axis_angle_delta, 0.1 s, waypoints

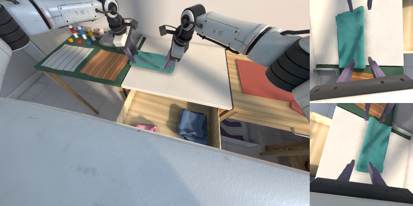R 623 69 878, 23 27 -93, 96 8 26, 53. L 633 269 877, 25 -15 -96, -97 -8 -24, 53. Base. Head 14 60. Camera 134 17 1275, 48 12 -87, 25 -97 0

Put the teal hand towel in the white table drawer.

right position: 1.1 0.3 -1.2; rotation: 0.46 0.00 -0.89 4.5
left position: 0.7 0.1 -1.3; rotation: 0.21 -0.35 -0.91 4.4
head: -0.1 -0.1
